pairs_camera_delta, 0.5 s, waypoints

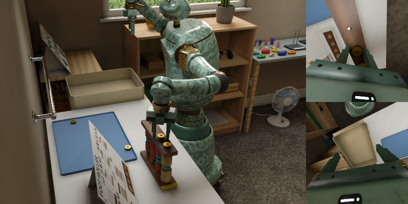R -122 -412 1876, -2 88 47, 16 47 -87, 110. L 32 133 1309, -1 88 47, 99 8 -14, 42. Base. Camera 933, 1 -88 -47

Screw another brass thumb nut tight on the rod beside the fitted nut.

R: position x=+0 y=+0 z=+0 | L: position x=+0 y=+0 z=+0 rotation rx=+0.1 ry=-9.2 rz=-4.9 grip=-40 | base forward=+0 left=+0 turn_left=+0.0
